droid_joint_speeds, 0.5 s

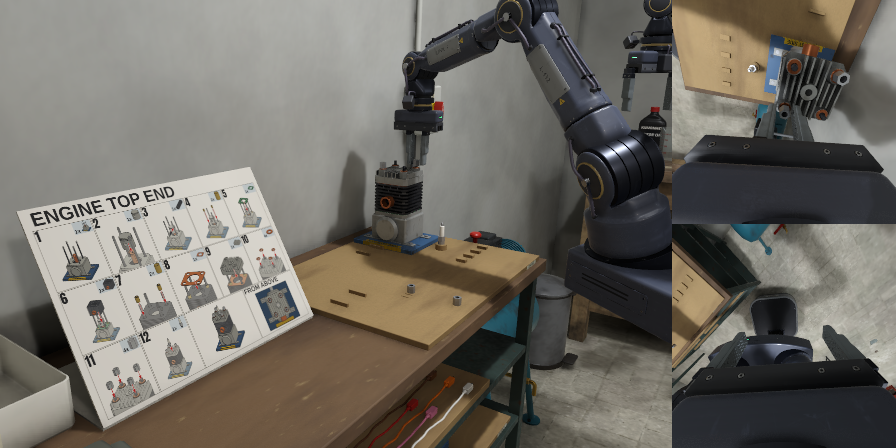R joints -14 5 20 99 -18 88 36, 340 -125 1209, 0 0 -100, 0 -100 0, 110. L joints -4 35 -26 69 -5 73 118, 543 362 1073, -1 1 -100, 73 68 0, 22. Torso joints 575. Base. Camera -724 959 1298, 92 -28 -27, -29 -96 0

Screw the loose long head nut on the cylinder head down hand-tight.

[0.00, 0.00, 0.00, 0.00, 0.00, 0.00, 0.00, 0.00, 0.00, 0.00, 0.00, 0.00, 0.01, -0.01, 0.06, 1.00, 0.000, 0.000, 0.000, 0.000]
